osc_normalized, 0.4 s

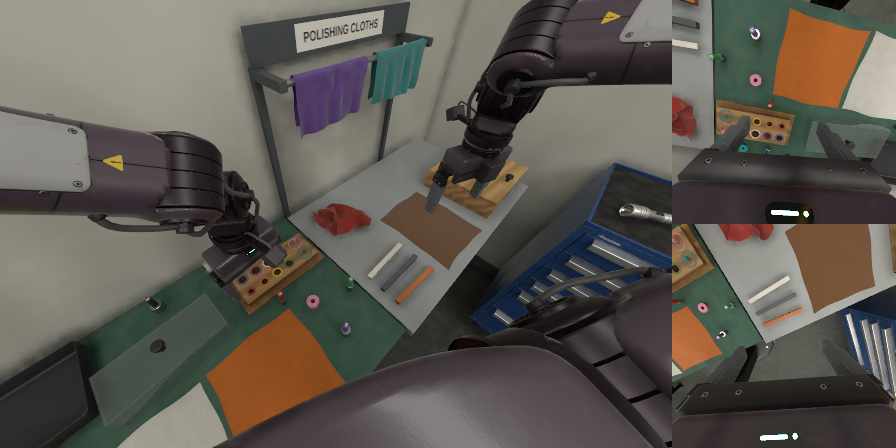R 365 -403 347, 0 0 -100, 0 -100 0, 110. L 393 25 268, -1 0 -100, -46 89 0, 96. Base. Camera 127 -32 682, 61 -25 -75, -38 -92 0

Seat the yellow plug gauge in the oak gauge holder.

[0.000, 0.000, 0.000, 0.000, 0.000, 0.000, -1.00, 0.032, 0.168, -0.076, -0.004, -0.008, 0.408, -0.65, 0.000, 0.000, 0.000]
